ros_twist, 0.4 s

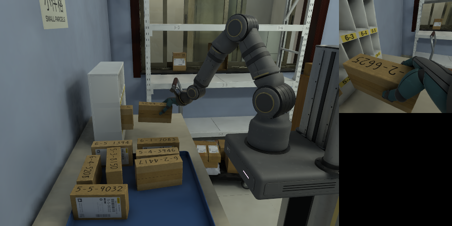R 396 -377 136, 72 -1 -70, -1 -100 0, 43, tips 13 12 105, 17 68 105, 4 68 105. Base. Camera 482 713 527, -11 -93 -34, -99 11 1

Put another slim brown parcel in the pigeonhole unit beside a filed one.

twist: {linear: {x: 0.122, y: -0.001, z: 0.003}, angular: {x: 0.03, y: 0.03, z: 0.01}}
gripper: {position: 0.029}
thumb: {thumb_x: 0.000, thumb_y: 0.000, thumb_z: 0.000}
index: {index_x: 0.000, index_y: 0.000, index_z: 0.000}
middle: {middle_x: 0.000, middle_y: 0.000, middle_z: 0.000}
cmd_vel: {linear: {x: 0.000, y: 0.000}, angular: {z: 0.000}}
